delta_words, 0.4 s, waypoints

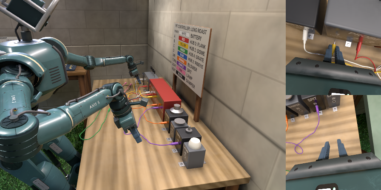R -16 441 615, 40 91 8, 20 0 -98, 26. L -20 529 1478, 40 91 6, 17 0 -99, 11. Base. Camera 579, 0 40 92, 100 -1 0

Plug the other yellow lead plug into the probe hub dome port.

R right 0 L right 9 up 3 away 3 ccw 1 close 11 B500500500
